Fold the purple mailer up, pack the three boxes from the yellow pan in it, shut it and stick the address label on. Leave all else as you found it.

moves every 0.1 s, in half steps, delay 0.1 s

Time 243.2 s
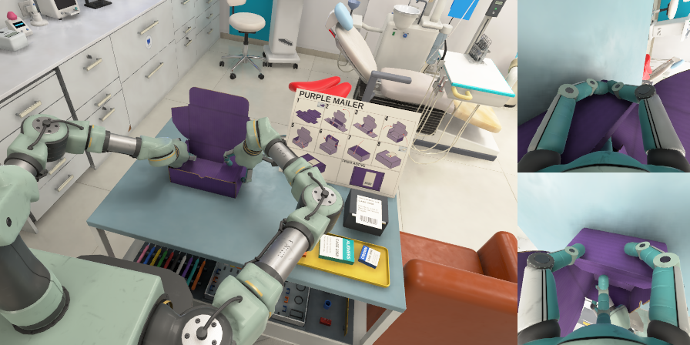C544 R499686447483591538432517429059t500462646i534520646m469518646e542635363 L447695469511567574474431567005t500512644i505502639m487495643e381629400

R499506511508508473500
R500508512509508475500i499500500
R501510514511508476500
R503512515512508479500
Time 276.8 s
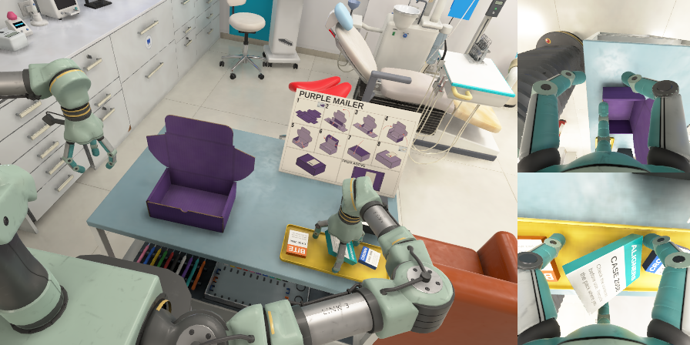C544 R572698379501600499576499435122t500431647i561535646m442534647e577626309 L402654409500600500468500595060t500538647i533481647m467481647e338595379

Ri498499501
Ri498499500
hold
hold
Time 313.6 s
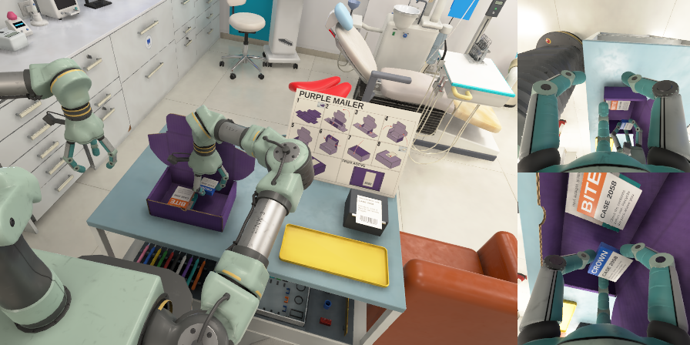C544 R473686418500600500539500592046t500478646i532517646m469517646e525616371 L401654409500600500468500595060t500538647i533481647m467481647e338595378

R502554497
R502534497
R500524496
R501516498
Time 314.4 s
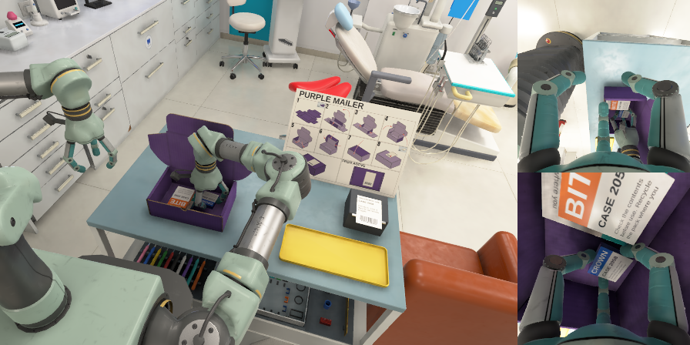C544 R474698418500600500539500592046t500478646i532517646m469517646e525622372 L401654409500600500468500595060t500538647i533481647m467481647e338595378

Ri486494496m513495497
R502498497
R505498496
hold
hold
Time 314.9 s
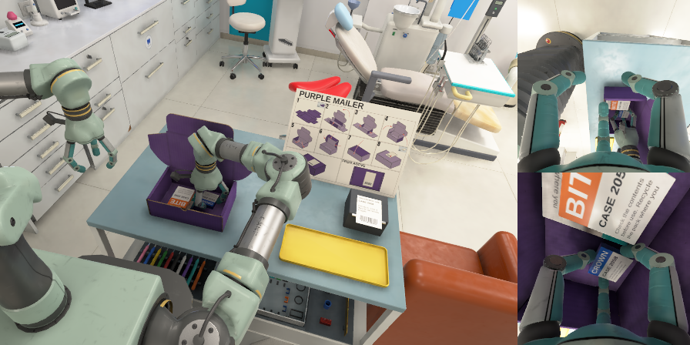C544 R474698418500600500538500592047t500479646i532518646m469518646e526622372 L401654409500600500468500595060t500538647i533481647m467481647e338595378

hold
R501496498t500506498i489495497m511495497
Rt500502499i496498499m504498499
Rt500499500i501500500m499500500
R499496497t500498500i502501500m498501500
Rt500497500i502502500m497502500
Rt500496500i503502500m497502500
Rt500483500i508505500m492505500
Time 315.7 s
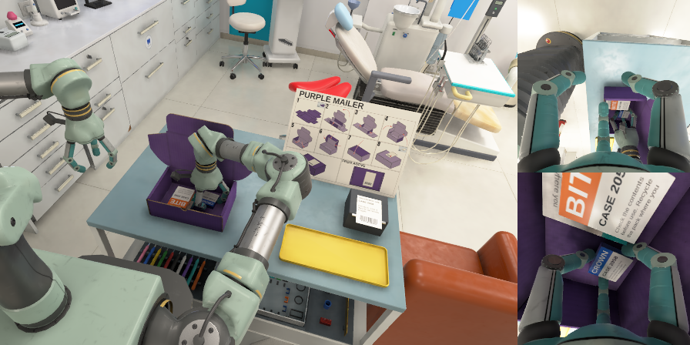C544 R474698418500600500539500592053t500476646i534519646m466519646e525622372 L401654409500600500468500595060t500538647i533481647m467481647e338595378

Ri506503500m495503500
Rt500488500i502501500m498501500
R501496498i497499500m503499500
R501486498501500498500
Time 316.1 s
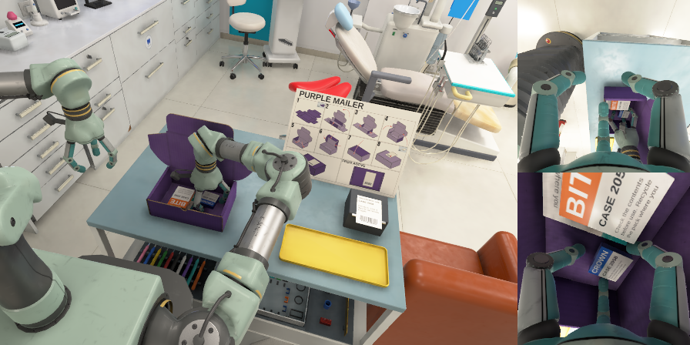C544 R474698418500600500539500592072t500459646i539522646m461522646e525622372 L401654409500600500468500595060t500538647i533481647m467481647e338595378

R499470497
R500444496
R500420496
R501400498
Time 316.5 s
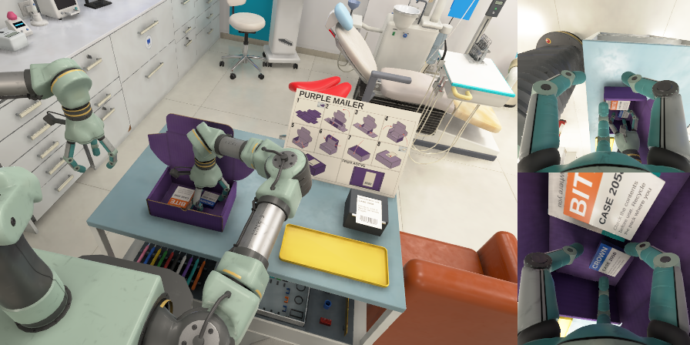C544 R474692418500600501539499592068t500459646i537521646m463521647e525616371 L401654409500600500468500595060t500538647i533481647m467481647e338595378

R501400498
R499430497
R500466496
hold
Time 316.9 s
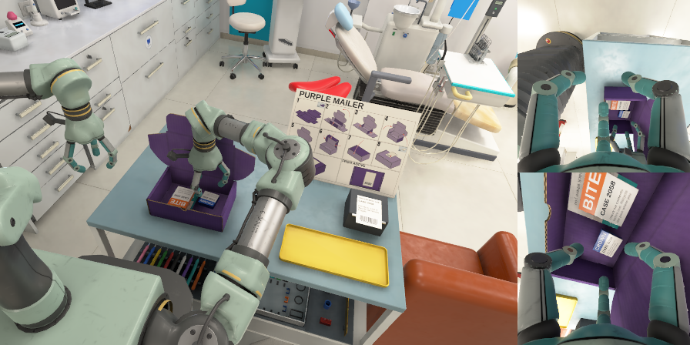C544 R474676418500600501538499592068t500459646i537521646m463521647e524608369 L401653409500600500468500595060t500538647i533481647m467481647e338595378

hold
hold
hold
hold
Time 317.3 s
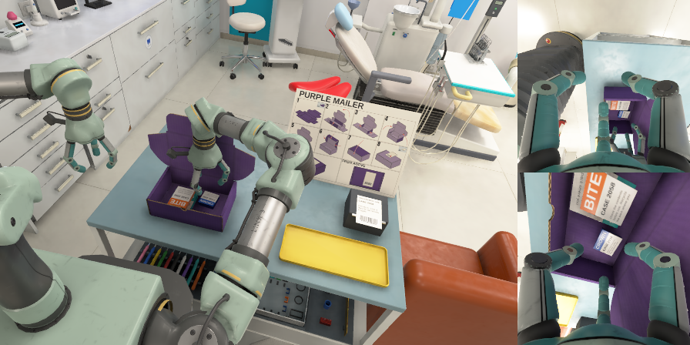C544 R474676418500600500538499592068t500459646i537521646m463521647e524608369 L401654409500600500468500595060t500538647i533481647m467481647e338595378

R509464489499502502500i499499500m501499500 L507488513501508498500
R515432477499506506500t500508499i489494498m511494498 L512478527503516495500
R527422460501512510500t500503500i497498500m503498500 L515472534503528490500
R536442447502516513500t500507499i491495498m509495498 L515474531504536489500
R547462441501518514500t500499501i502501501m498501501 L515476531505542487500
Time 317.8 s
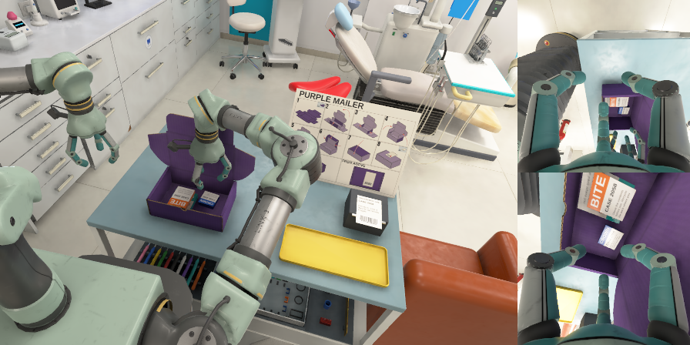C544 R476666413497600501543501590057t500463646i531518646m469518646e532602363 L403650414504600501479500598060t500538647i533481647m467481647e340595379

R554468445501518514500 L515478531507542488500
R562468459499520513500 L513478530507542488500
R567462474499520513500 L513478530505542487500
R572456490499518513500 L512476532506542485500
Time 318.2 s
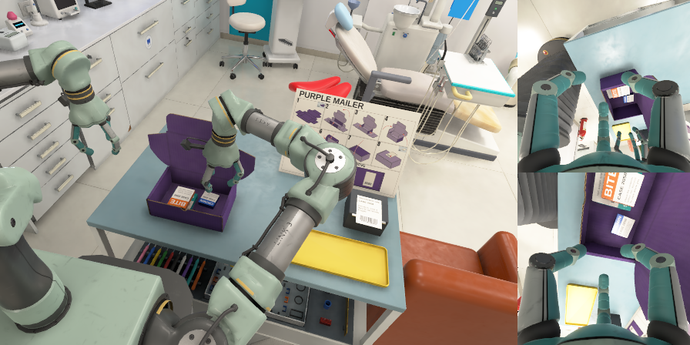C544 R486660405488599503553504585059t500462647i532519647m468519647e545602353 L406647420512599502506497600060t500538647i533481647m467481647e340595380

R571452501501518514500 L512476532506542485500
R569450511501518514500 L510476531505542487500
R566452516499518513500 L510478531505542487500
R564450520499518513500 L512478532505542487500
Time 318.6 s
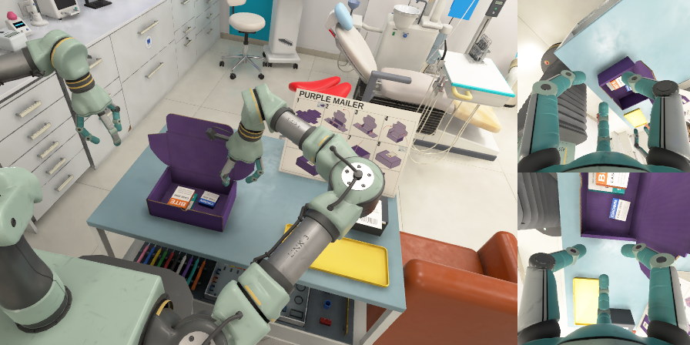C544 R499652405479598505562509578059t500462647i532519647m468519647e553602345 L408643426521598501532493595060t500538647i533481647m467481647e343596381

R565450523502518513500 L512478532505542487500
R571446524502518513500 L513474535507538488500
R574444528501514510500 L516474537506534490500
R564452538502502508500 L524482543506528490500
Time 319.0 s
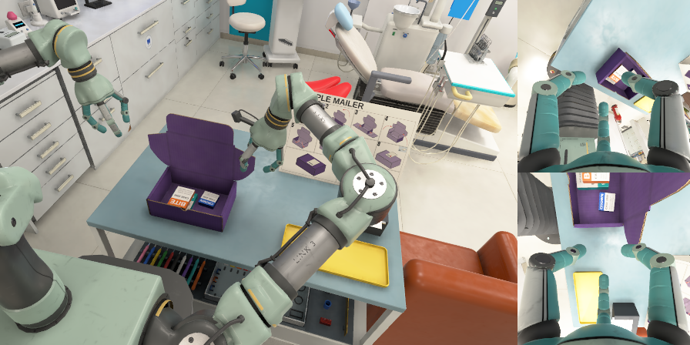C544 R511643410472596508569515571059t500462647i532519647m468519647e555601341 L411639433529596497554486583060t500538647i533481647m467481647e347597384

R545470550506488506500 L532494550505524491500
R517500564510476506500 L541514557509528489500
R491522570515468506500 L548526557510532487500
R463534557511474504500 L557536537508526490500
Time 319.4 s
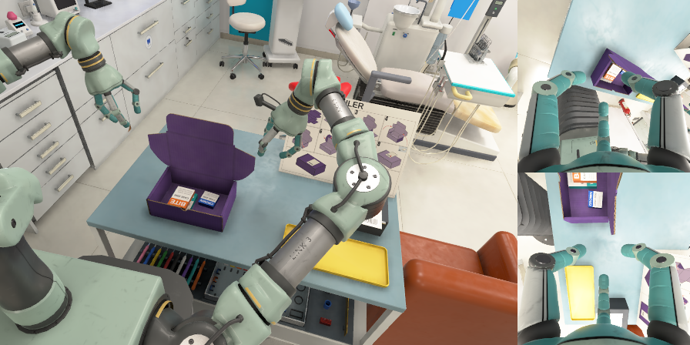C544 R519639420466594509563515576059t500462647i532519647m468519647e549601348 L417639442534594495567479572060t500538647i533481647m467481647e359600389

R445536538508486502500 L563536510
R434534520 L568534490504504497500
R431534512 L567534482
R430534511 L567536482
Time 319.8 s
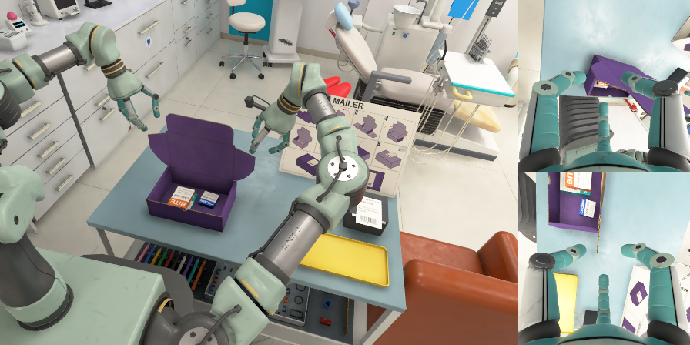C544 R509646428464593510555512582059t500462647i532519647m468519647e545605354 L429646445537593494572475565060t500538647i533481647m467481647e366604393

R433536513 L563536485
R455524511 L544524490
R477510503 L520510493
R495498497
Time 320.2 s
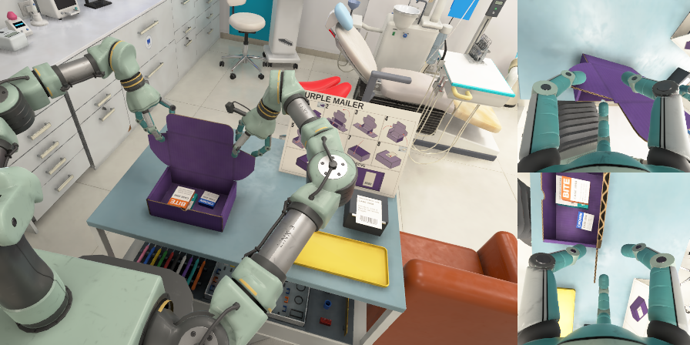C544 R499652431464593510555512582059t500462647i532519647m468519647e542608358 L439652444537593495572475565060t500538647i533481647m467481647e370607395

hold
hold
L499498497
hold
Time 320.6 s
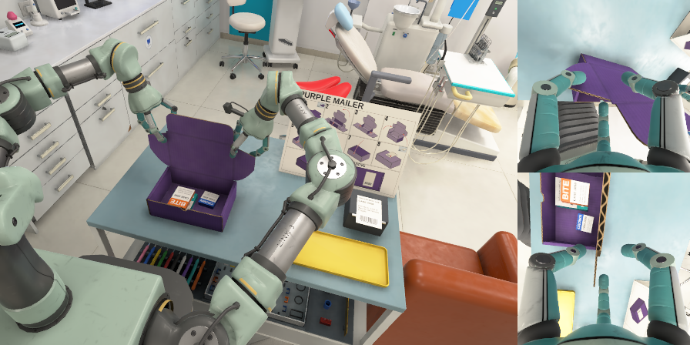C544 R498652430464593511555512582059t500462647i532519647m468519647e542608358 L440651443537593495572475565060t500538647i533481647m467481647e370607395

R498500499
hold
hold
hold
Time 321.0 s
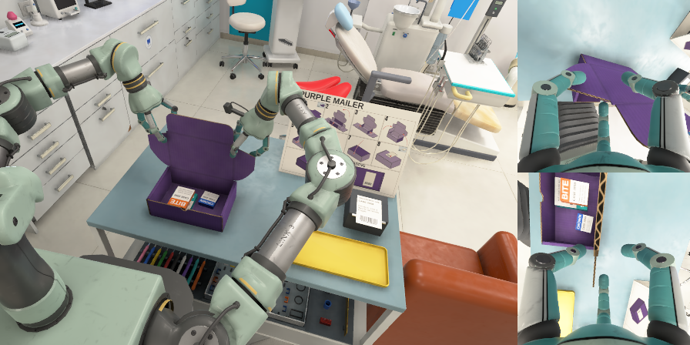C544 R498652431464593510555512582059t500462647i532519647m468519647e542608358 L440652443537593495572475565060t500538647i533481647m467481647e370607395

R497498496497510501500 L497496496496488500500
R499498497492522502500 L497498496492478502500
R499498497489530503500 L497498496489470503500
R500496496489530503500 L497498496489470503500
R498496495489530503500 L497498496488470500500
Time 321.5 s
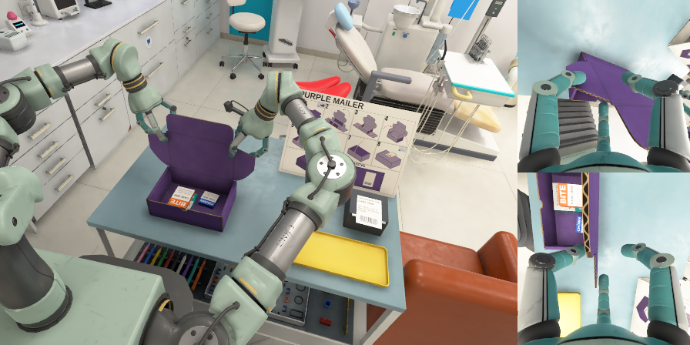C544 R498652431464593511565517574059t500462647i532519647m468519647e542608358 L439652443537593495563479575060t500538647i533481647m467481647e370606394

R498496495491530504500 L497498494488470500500
R498498495490530506500 L497500494487470499500
R500500491490530506500 L496500491487470499500
R500500488487530507500 L496500491487470499500
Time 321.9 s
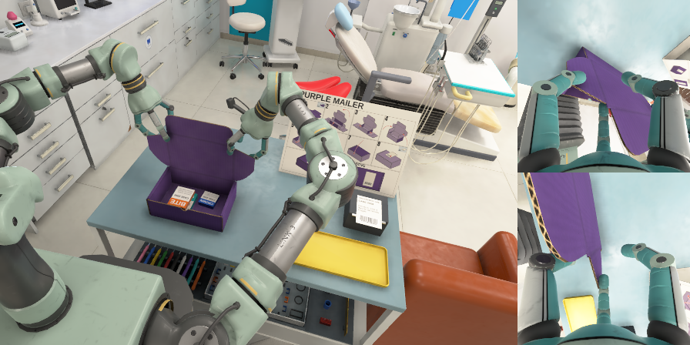C544 R498652430463592511577523559059t500462647i532519647m468519647e544608357 L439652443538593495547486587060t500538647i533481647m467481647e369607394

R500500488486530508500m499500500 L494502490485470498500
R497500489488528509500 L494502490486470497500
R499502490488528509500 L494502490486470497500i498499500
R497502489488530509500 L497502489486470497500
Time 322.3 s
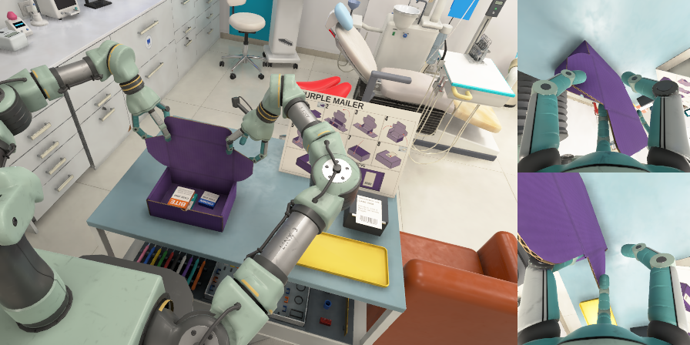C544 R499652429461591511585531542060t500462647i532519647m468520647e545610356 L438652442540592494530494595060t500538647i534482647m468480647e366608394

R499502490488530509500 L497502489486470497500m499502500
R497502489488530509500m498498500 L497502489484470496500i498498499
R496502491487528511500 L499502490482472495500i498497499
R493504492488528514500 L500504488482474492500m499502499
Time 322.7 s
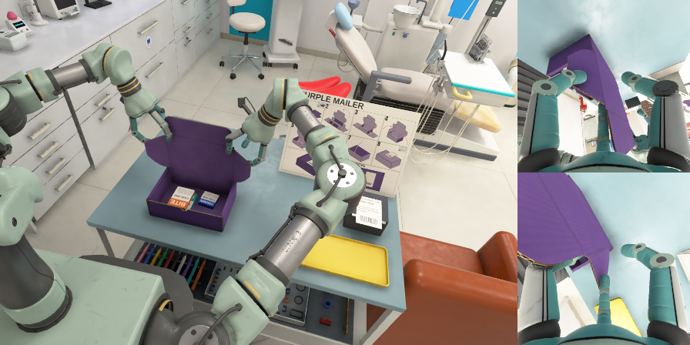C544 R499653427458590511589539523059t500462647i532519647m468520646e548611354 L438653440543590493511503599060t500538647i533483646m468480647e363609394

R493504492489526516500m497497500 L502504488483474490500
R491504491488526518500t500499500 L502504488483474490500
R491504491486526517500m496497501 L502504488481474489500i498496501
R490504490486526517500 L502502488481474489500i498495501m498501501
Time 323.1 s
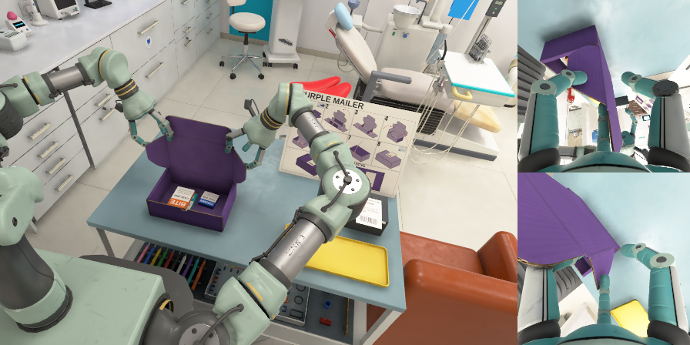C544 R498654426451586512587549505059t500463646i532519647m468520646e550615353 L438654439549587490496514599059t500538647i533483646m468481646e360612394

R490504490489524516500 L502504488484476489500
R487502490496514516500 L506502485489486487500m498501501
R484500491503502515500t500499500m495498500 L509502484496498486500i500495501e487516499
R480500491511490513500 L514500483504510484500i501495501
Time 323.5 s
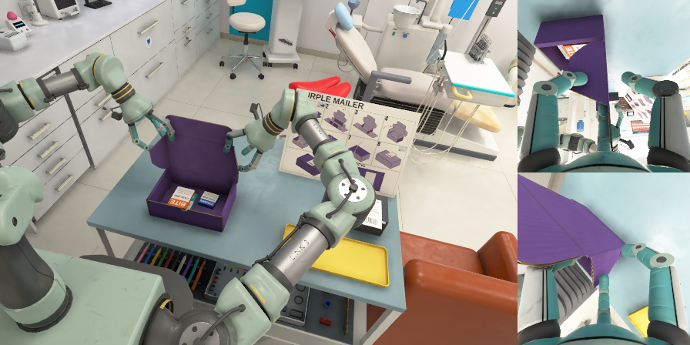C544 R496654425444582513582557491059t500462646i532519647m468519647e554618351 L439654437556582489485523596059t500538647i531481646m467481647e356616394

R478500490516482511500m496498500 L514498483510518483500i501496501
R476498489520478509500 L515498481514522483500
R476498489523476508500m499498500 L515498481517524482500
R476494486526474503500m501498500 L514496478521526487500i500499500m500499500
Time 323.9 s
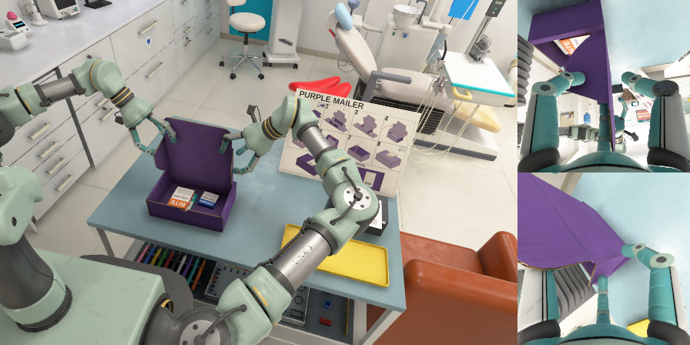C544 R492655423437577514578562507062t500462646i532519647m463519647e555622350 L442654434563577487498518598061t500538647i533478647m466482647e353619394

R478494483531474499500 L514494476528526491500i499500500m501499500
R478490481533474493500m503498500 L513490473532526492500i499501500
R479492479532476492500 L510490474532524492500
R485492485521482496500m503498500 L506492481522518494500i498501500
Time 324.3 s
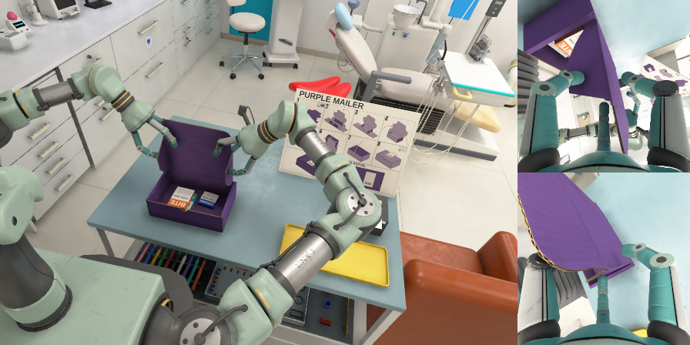C544 R488654421436574518576558531062t500462646i532519647m464519647e558623348 L445654430565575489516501599062t500538647i535479647m467481647e350620393

R490496492510492499500m503498500
R497498498m504498500 Li497501500
Li496501499
hold
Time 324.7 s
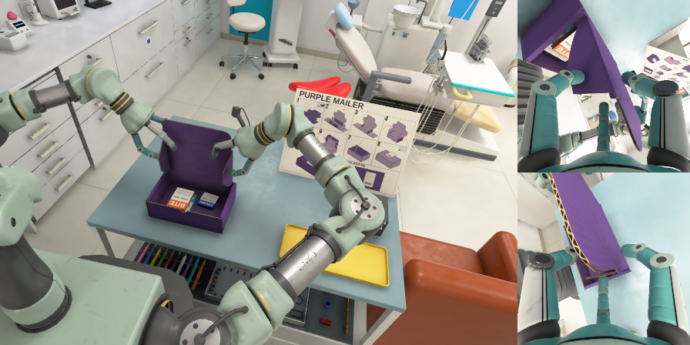C544 R487653420436574519574554539061t500462646i532519647m466519647e558623347 L445653429566574491522493597061t500538647i534480647m467481647e350620393

Rm503499500 Li496501499
hold
R498498495503500499500 L500498496503500499500
R495506481515500497500 L497506480514500496500
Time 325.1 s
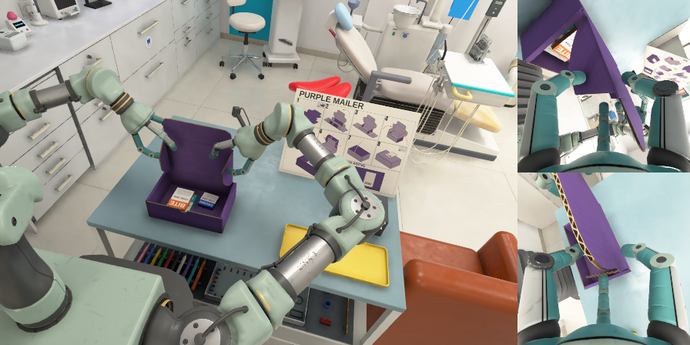C544 R487653420436574519574554539060t500462646i532519647m468519647e558623347 L445653429566574490522493597060t500538647i533481646m467481647e350620393

R492514461530500496500 L494514462528500491500
R488520448540500495500 L491522447539500487500
R488520443544500495500m500499500 L488522443543500485500
R488524448544498495500 L490526449543502485500
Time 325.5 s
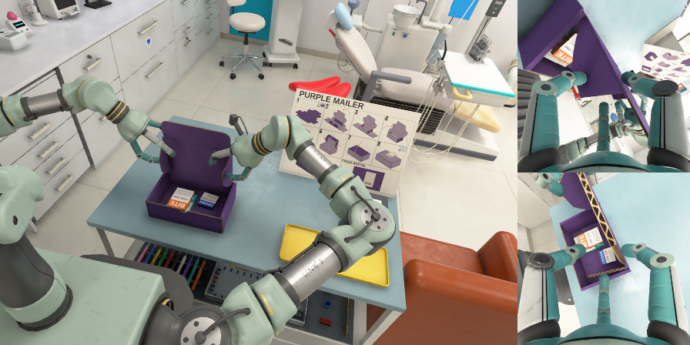C544 R486656414438572533576544548060t500462646i533519647m469519647e565627338 L444656423570571503521475595059t500538647i532481646m467481647e339623388

R489530455546498496500m499499500 L490530456543502485500
R490534460543498497500 L492534461543502485500i500500501
R491536463543498497500 L491536463543502485500
R492538466544496495500m500500499 L493538464542502487500
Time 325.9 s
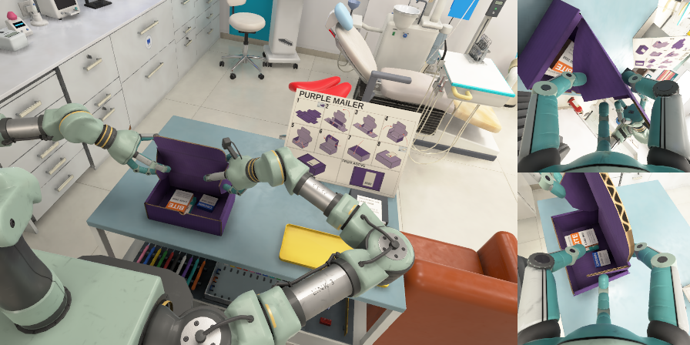C544 R484662406440560553577524559061t500462646i534519647m468518647e572634327 L442662415577560523518445582060t500539647i532481647m467481647e329630383

R491540467543496492500i497500499e517540461 L493540467541504488500i500501500e483534486
R494534474536492488500e511528472 L494534474537508495500e478542486
R500524479528486483500m500501500 L492526482533516502500t500498500
R506516490517478478500i497499500 L489518491524522514500i500501500
